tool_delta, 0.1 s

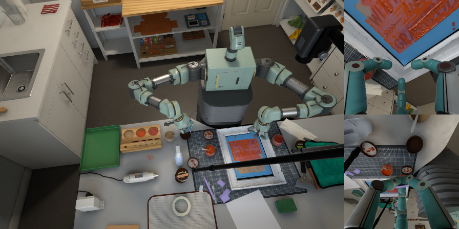R 24 1081 581, 34 94 3, 38 -17 91, 1, tips 0 -8 146, 7 0 146, -9 7 147. L 477 1216 607, 9 100 3, -99 9 10, 45, tips 0 30 133, 27 -15 132, -26 -15 133. Base. Camera 1280, -6 84 53, 100 7 0

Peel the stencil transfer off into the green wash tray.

R500500500500500500499t500510494i485495491m516488489 L495501522497496508499t500500500i500500500m500500500 B500500500
